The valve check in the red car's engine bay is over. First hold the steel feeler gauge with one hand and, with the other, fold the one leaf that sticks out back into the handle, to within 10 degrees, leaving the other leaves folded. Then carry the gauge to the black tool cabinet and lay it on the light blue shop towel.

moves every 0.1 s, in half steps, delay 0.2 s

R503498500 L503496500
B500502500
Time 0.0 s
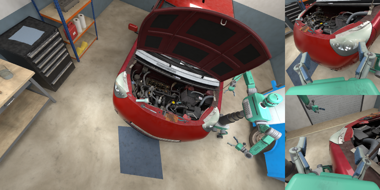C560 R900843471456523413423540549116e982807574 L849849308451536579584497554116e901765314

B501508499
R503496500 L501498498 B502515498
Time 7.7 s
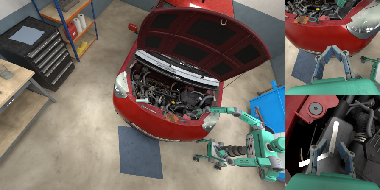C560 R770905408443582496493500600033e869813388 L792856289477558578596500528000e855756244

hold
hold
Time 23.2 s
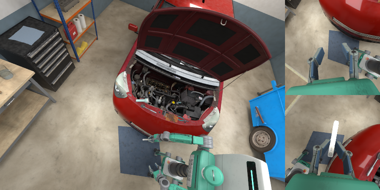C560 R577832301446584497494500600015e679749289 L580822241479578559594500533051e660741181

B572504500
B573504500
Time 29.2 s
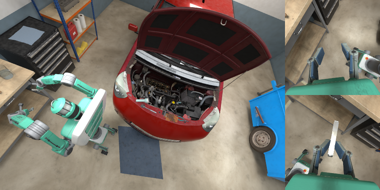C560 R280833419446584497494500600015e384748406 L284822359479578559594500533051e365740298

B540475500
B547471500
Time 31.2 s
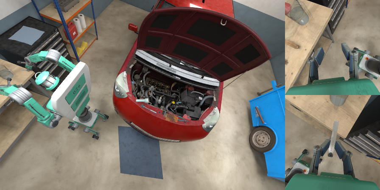C560 R233833481446584497494500600015e337748468 L237823420479577560594500533051e318740361

B534462501
B537458500
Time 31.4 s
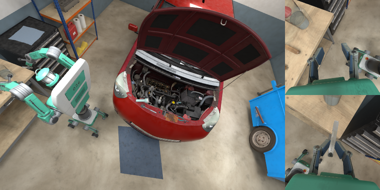C560 R230832490446584497495500600015e334748477 L234822430479578560594500533051e315740370

B539455500
B541453500
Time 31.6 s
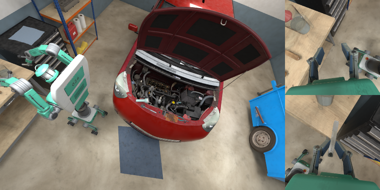C560 R227833497446584497494500600015e329748487 L230823437479578559594500533051e311740380

B543450500
B545448500
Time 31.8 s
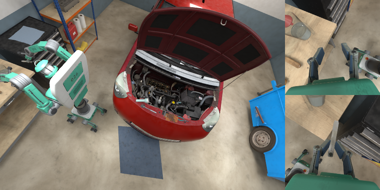C560 R222833509446584497494500600015e324748499 L225823448479577560594500533051e306740392

B546447501
B547446501
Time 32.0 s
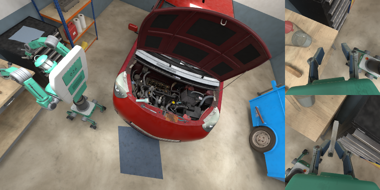C560 R215833525446584497494500600015e319748513 L219823465479578560594500533051e300740405

B548445500
B548446500
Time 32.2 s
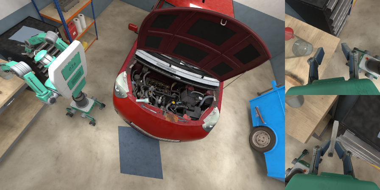C560 R209833540446584497494500600015e313748527 L213823479479578559594500533051e294740419

B547446500
B546447500
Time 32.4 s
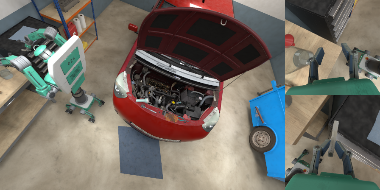C560 R203833554446584497494500600015e307748542 L207823494479578559594500533051e288740434

B545448501
B544449501
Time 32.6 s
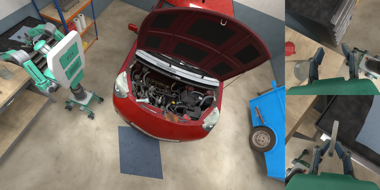C560 R196833569446584497494500600015e301748556 L200823509479578559594500533051e282740448

B542451500
B540454500
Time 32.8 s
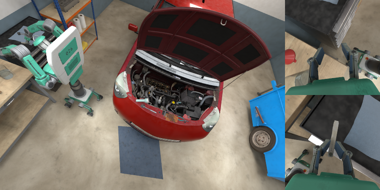C560 R191833583446584497494500600015e295748570 L195823523479578559594500534051e276740462

B538457500
B535460500
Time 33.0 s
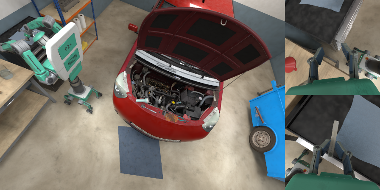C560 R185833597446584497494500600015e289748583 L189823536479578559594500534051e271740476

B532463500
B529467500
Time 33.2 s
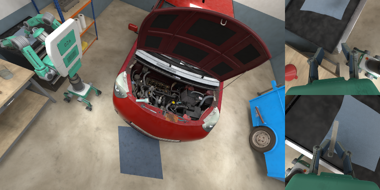C560 R180833609446584496494500600015e284748595 L184823549479578559594500534051e266740488

B525471500
B521475501
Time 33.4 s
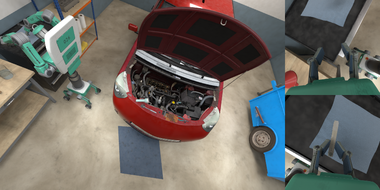C560 R176833619446584496494500600015e280748605 L180823559479578559594500534051e262740498

B518480501
B514484500
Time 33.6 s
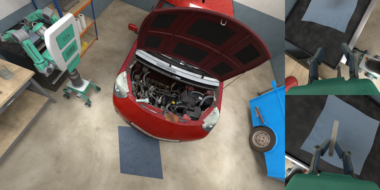C560 R173833627446584496494500600015e277748613 L177823567479578559594500534051e258740506

B510489500
B505494500
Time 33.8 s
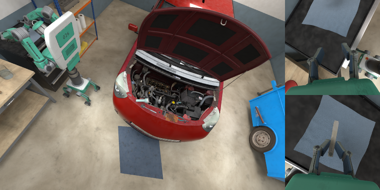C560 R170833633446584496494500600015e274748619 L174823572479578559594500534051e256740511

hold
hold
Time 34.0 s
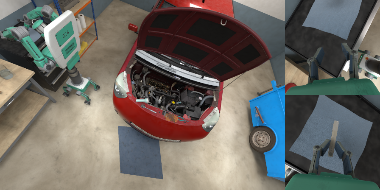C560 R169833636446584496494500600015e273748622 L173823576479578559594500534051e254740515

hold
hold
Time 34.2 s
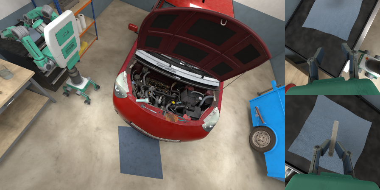C560 R169833636446584496494500600015e273748623 L173823576479578559594500534051e254740515

hold
hold
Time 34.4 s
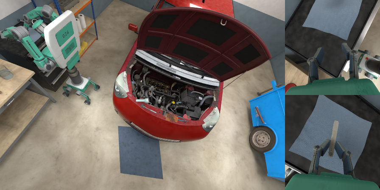C560 R169833636446584497494500600015e273748623 L173822575479578559594500534051e254740515

hold
hold
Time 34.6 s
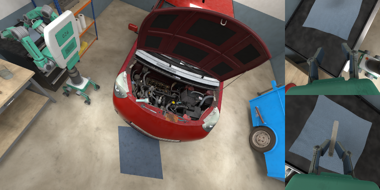C560 R169833636446584497494500600015e273748623 L172823575479578559594500534051e254740515

R492520504500500503500
R480544509
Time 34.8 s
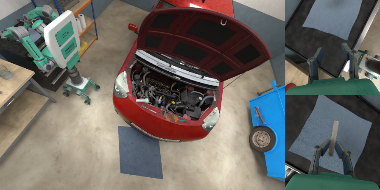C560 R169833636446584497494500600015e273748623 L173823576479578559594500534051e254740515

R473558511499500504500
R476558511501500506500
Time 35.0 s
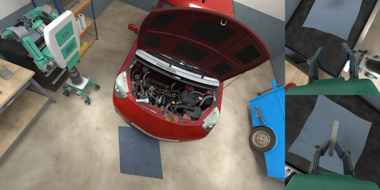C560 R168834636445584497494500600015e271748624 L173822575479578559594500534051e254740515

R487552507
R496542502
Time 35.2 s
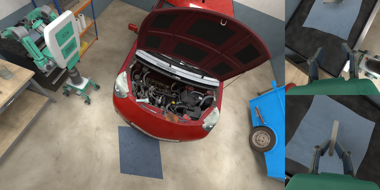C560 R165841638444583496494500600015e267752627 L173823576479578559594500534051e254740515

R501530498499500502500
R501520498
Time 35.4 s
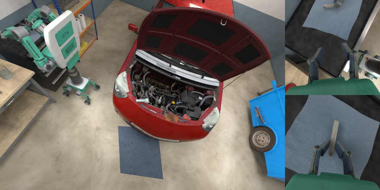C560 R162848639443582497494500600015e263754629 L172823576479578559594500534051e254740515

R503514500
R503508500
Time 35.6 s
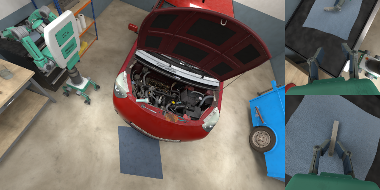C560 R162852639443582496494500600015e261756631 L173823576479578559594500534051e254740515

R503504500
hold
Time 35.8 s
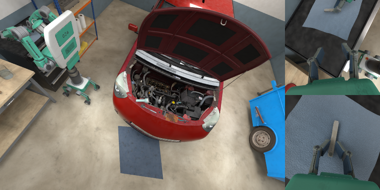C560 R162854639443582496494500600015e260757632 L173823576479578559594500534051e254740515

hold
hold
